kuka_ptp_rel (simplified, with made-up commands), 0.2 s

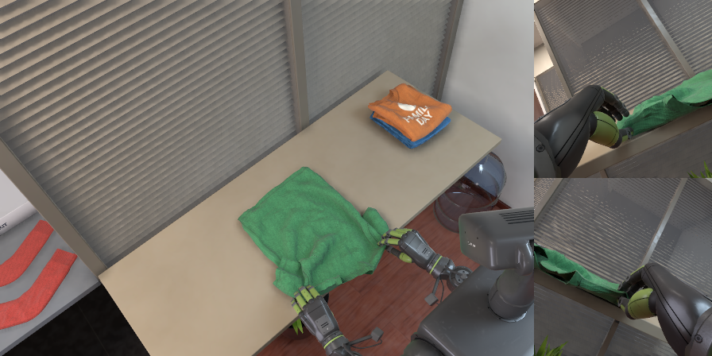R joints -17 36 -42 123 -87 -41 107, 375 -111 20, 80 23 -55, 57 0 82, 0, tips 16 47 121, 22 57 126, 3 55 124, -13 51 121, -27 52 109. L joints 30 56 -93 124 -71 -73 119, 401 152 32, 81 -21 -55, -56 0 -83, 19, tips 15 -29 125, 21 -62 125, 4 -64 125, -13 -64 122, -28 -65 109. Torso joints 479. Base. Camera -46 475 1290, 53 -31 -79, -62 -77 -12

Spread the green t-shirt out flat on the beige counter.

R: PTP_REL {A1 -0.01, A2 0.01, A3 0.03, A4 0.11, A5 0.12, A6 0.01, A7 -0.14}
L: PTP_REL {A1 0.95, A2 0.40, A3 -1.63, A4 0.90, A5 -0.03, A6 -1.07, A7 -0.14}
L: GRIP(25.7)
L: SET_thumb({thumb_x -0.3, thumb_y 2.6, thumb_z -0.2})
L: SET_index({index_x -0.5, index_y -3.3, index_z 0.0})
L: SET_middle({middle_x 0.0, middle_y -2.4, middle_z 0.2})
L: SET_ring({ring_x 0.0, ring_y -2.8, ring_z 0.0})
L: SET_little({little_x -0.1, little_y -3.5, little_z 0.0})
